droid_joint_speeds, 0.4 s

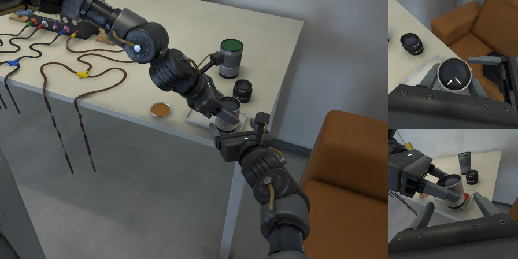R joints 45 -3 -64 56 -20 2 -145, 608 208 79, 36 89 -29, 93 -37 0, 95. L joints 73 48 -103 101 -18 -32 -82, 629 250 87, 67 -27 -69, -38 -92 0, 62. Torso joints 765. Camera 163 -241 686, 42 57 -71, 83 -56 3

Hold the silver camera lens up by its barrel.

[0.16, -0.41, -0.08, -0.83, 0.09, 0.39, -0.06, 0.26, 0.00, 0.00, 0.00, 0.00, 0.00, 0.00, 0.00, 0.52, 0.000]
